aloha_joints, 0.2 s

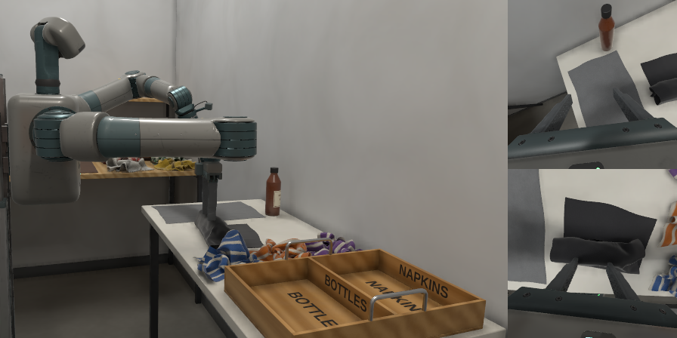R joints 93 33 -92 120 -89 88 -87, 500 -112 68, 0 0 -100, -11 -99 0, 70. L joints 115 42 -106 124 81 -77 68, 592 184 180, 43 0 -90, -24 -97 -11, 100. Torso joints 604. Base. Camera 32 -1506 445, 40 90 -16, 92 -40 4
[2.011, 0.738, -1.846, 2.164, 1.413, -1.341, 1.180, 0.78, 1.617, 0.582, -1.609, 2.094, -1.546, 1.536, -1.521, 0.55, 0.604, 0.000, 0.000, 0.000]

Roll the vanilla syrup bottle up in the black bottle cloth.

[2.011, 0.738, -1.845, 2.163, 1.414, -1.341, 1.179, 0.78, 1.613, 0.580, -1.609, 2.055, -1.547, 1.537, -1.559, 0.55, 0.604, 0.000, 0.000, 0.001]
